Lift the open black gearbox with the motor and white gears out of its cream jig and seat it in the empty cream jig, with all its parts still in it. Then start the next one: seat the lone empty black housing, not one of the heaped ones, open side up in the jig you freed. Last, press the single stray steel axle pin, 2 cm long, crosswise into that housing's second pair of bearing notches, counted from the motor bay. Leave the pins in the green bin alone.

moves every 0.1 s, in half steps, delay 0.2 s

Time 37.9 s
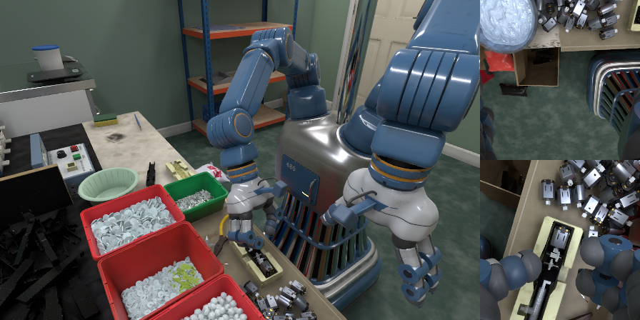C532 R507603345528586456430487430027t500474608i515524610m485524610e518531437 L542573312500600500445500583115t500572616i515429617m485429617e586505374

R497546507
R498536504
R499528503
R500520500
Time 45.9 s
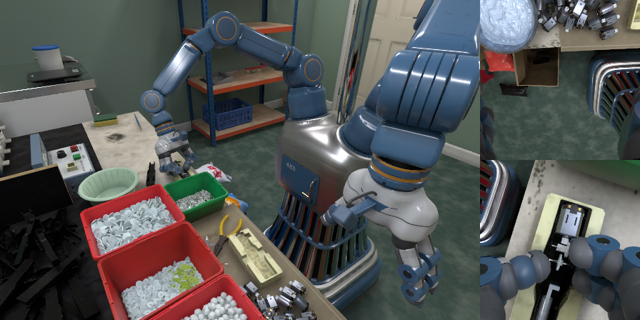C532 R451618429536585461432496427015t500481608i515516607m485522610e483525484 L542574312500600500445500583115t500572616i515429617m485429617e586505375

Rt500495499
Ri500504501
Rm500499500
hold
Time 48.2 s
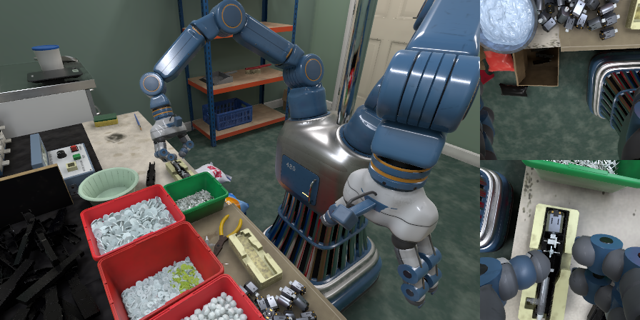C532 R448606429528586457421495439015t500481608i515518609m485519610e487517487 L542574312500600500445500583115t500572616i515429617m485429617e586505375

R481504503501536502500t500506497i500495498m500494498
R479504501501536502500t500503500i500497500m500497500
R479504501502538503500t500501500i500499500m500499500
R482504502502538503500t500503498i500497498m500497498
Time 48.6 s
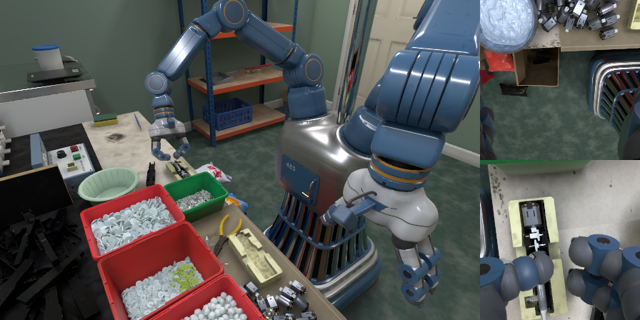C532 R444607429514586452407495464008t500484606i515515608m485516608e489514488 L542574312500600500445500583115t500572616i515429617m485429617e586505375

R481502500501536502500t500499501i500501500m500500501
R479502501501536502500t500502499i500498499m500498499
R481504500501536502500t500499502i500500502m500500501
R482504502502538503500t500500501i500500501m500499500
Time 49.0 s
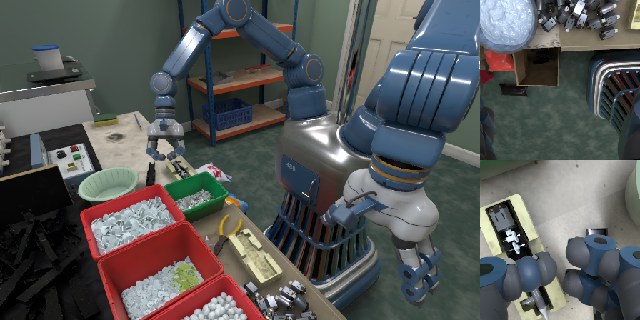C532 R439608430499587451401494491005t500486606i515514608m485514608e491512488 L542574312500600500445500583115t500572616i515429617m485429617e586505375

R482504502502538503500t500503498i500498499m500497498
R479502501501536502500t500500501i500500501m500500501
R481504500503536501500t500502499i500498499m500499499
R481504500501538502500t500499501i500501501m500501501
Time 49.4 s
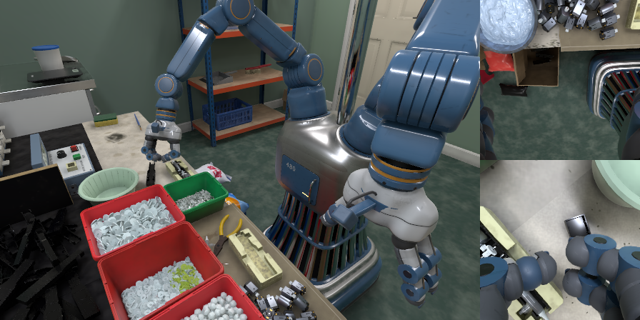C532 R435609430484588454402492519004t500487606i515513608m485513608e493510485 L542574312500600500445500583115t500572616i515429617m485429617e586505375

R481504500502538503500t500499501i500500501
R479504501502536503500
R478504500501536502500
R479504501501536502500m500500501
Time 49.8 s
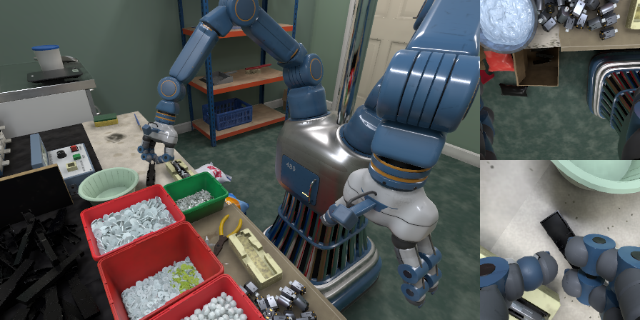C532 R431610430471588462412491546004t500486607i515513609m485513609e496510478 L542574312500600500445500583115t500572616i515429617m485429617e586505375

R481504500502536503500
R484504501504536502500
R486502500501530502500
R487500499501522502500
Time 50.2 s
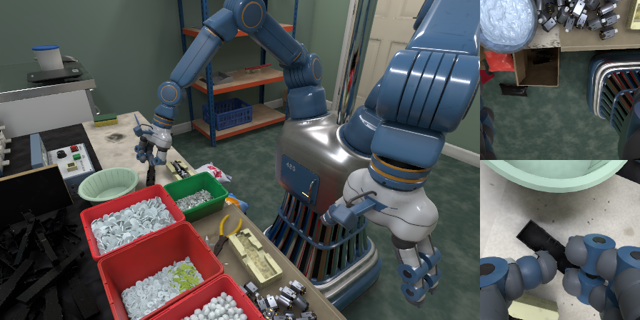C532 R426611430461588473427489568005t500486608i515513610m485513609e501511468 L542574312500600500445500583115t500572616i515429617m485429617e586505375

R492500503501512502500
hold
hold
R500500500500500500500
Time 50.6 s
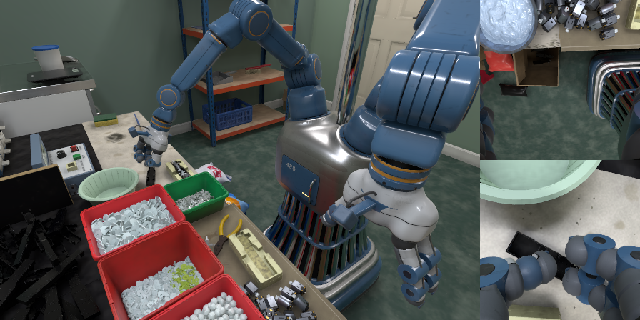C532 R424611430457588479438488577005t500486608i515513610m485513610e505514459 L542574312500600500445500583115t500572616i515429617m485429617e586505375

hold
R500500500500502500500
R501504502500510500500
R498508501500518500500
R497514499500526500500
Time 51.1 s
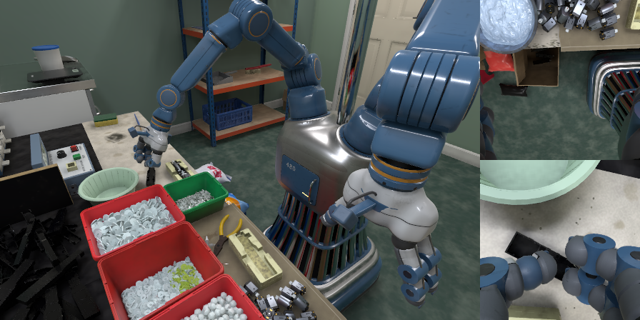C532 R424611430456588479438488578005t500486608i515513610m485513610e505515459 L542574312500600500445500583115t500572616i515429617m485429617e586505375

R497518502500532500500
R498520501500534500500
R496520500500534500500
R497524499500524500500
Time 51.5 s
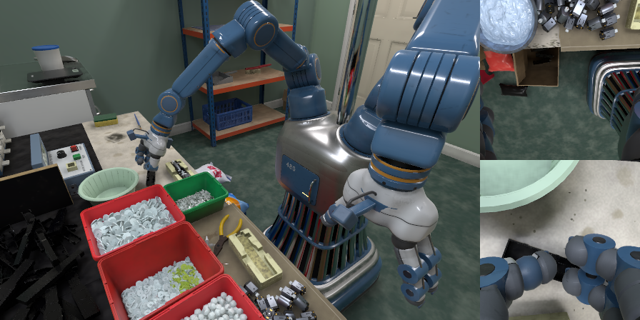C532 R423615430454588488454488588005t500486608i515513610m485513610e509520450 L542574312500600500445500583115t500572616i515429617m485429617e586505375

R497526502500514500500
R491518515500512500500
R483508530500514500500
R480504539500512500500
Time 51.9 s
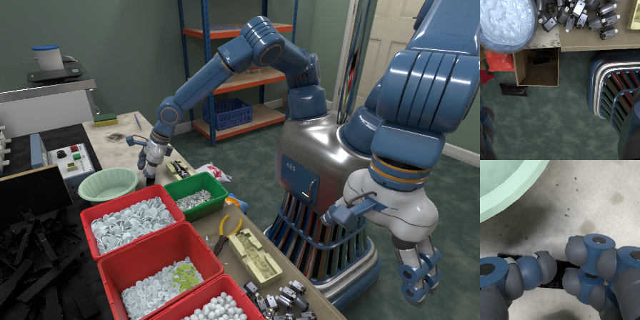C532 R422620430452588496471488595005t500486608i515513610m485513610e512528442 L542574312500600500445500583115t500572616i515429617m485429617e586505375

R477504543500510500500t500499501
R479500544500504500500
R483496540500498500500e480492520
R489486524e491490513
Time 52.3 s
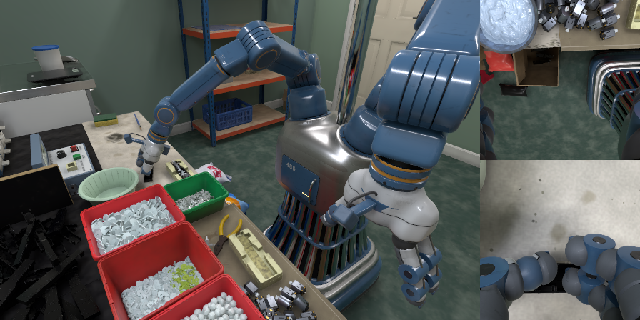C532 R418620437452588500479488597004t500486607i515513610m485513610e509530443 L542574312500600500445500583115t500572616i515429617m485429617e586505375

R495478508t500499501
R500482500
hold
Rt500500499
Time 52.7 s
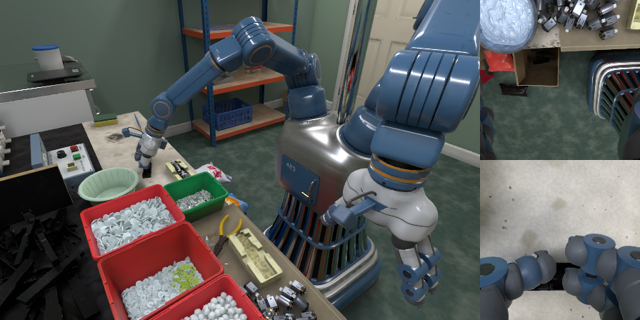C532 R416618443452588500479488597005t500485608i515513610m485513610e507528446 L542574312500600500445500583115t500572616i515429617m485429617e586505375

hold
R500498500500498500500t500498500i500502500m500503500
R500498500500490500500t500492500i500508500m500508500
R501498502500480500500t500489500i500511500m500511500
R502496503500472500500t500491500
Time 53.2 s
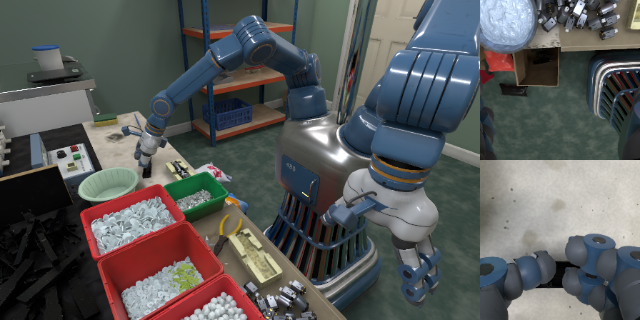C532 R416617442452588500478488597006t500485608i515513610m485513610e507527447 L542574312500600500445500583115t500572616i515429617m485429617e586505375

R503496501500466500500
R503496501498462501500
R503496501498462501500
R503494501498462501500
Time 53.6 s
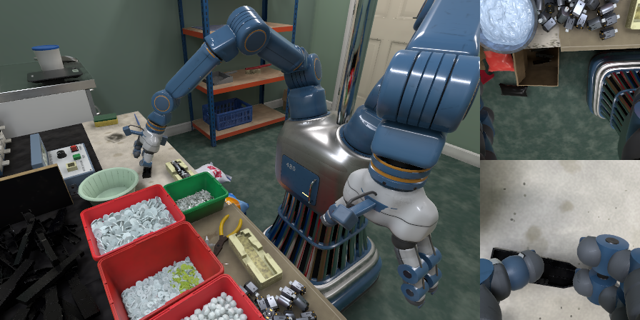C532 R416617442453588491459488591024t500476608i515523610m485523609e502521455 L542574312500600500445500583115t500572616i515429617m485429617e586505375

R503494498499464498500
R502494499499464498500
R502496499498462501500
R503496501498462501500
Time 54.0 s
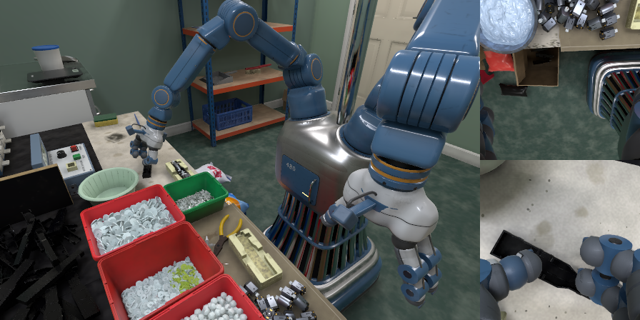C532 R417616442457588477436489576027t500475608i515524610m485524610e495516470 L542574312500600500445500583115t500572616i515429617m485429617e586505375

R503494501497464499500
R502494499497464499500
R503496501500462500500
R503498501500462500500
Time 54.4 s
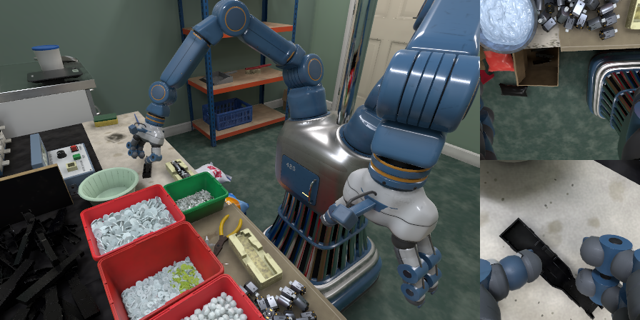C532 R417615442465587465417489555027t500475608i515524610m485524610e490516482 L542574312500600500445500583115t500572616i515429617m485429617e586505375

R502496499497464499500
R502496499497464499500
R503496501500464500500
R503496501500464500500
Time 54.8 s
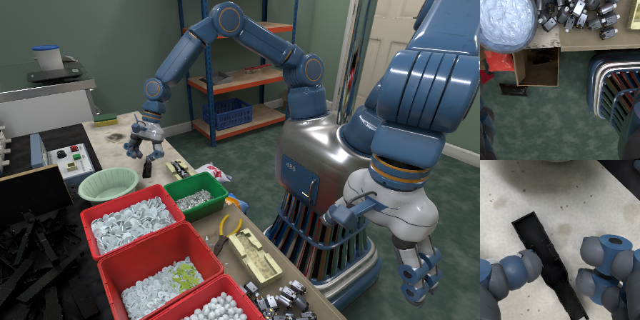C532 R417614442477587456405489530027t500475608i515524610m485524610e486519488 L542574312500600500445500583115t500572616i515429617m485429617e586505375

R502496499498462501500
R502496499498462501500
R503496501499464498500
R503496501499464498500
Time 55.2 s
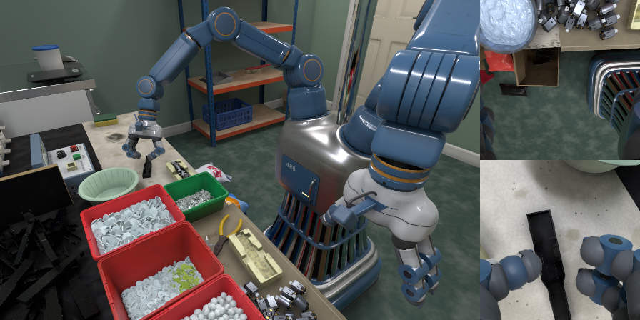C532 R418613442489586451401489502027t500475608i515524610m485524610e483523492 L542574312500600500445500583115t500572616i515429617m485429617e586505375

R502496499498464501500
R502496499498464501500
R502496499500464500500
R502496499500470500500
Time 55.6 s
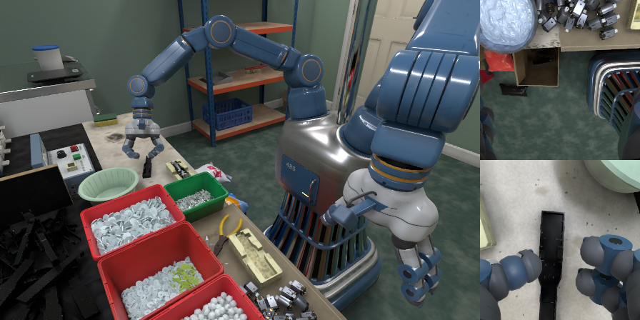C532 R418613442504586449404489475027t500475608i515524610m485524610e480528493 L542574312500600500445500583115t500572616i515429617m485429617e586505375

R502498499499478498500
hold
R502498499498496501500
hold
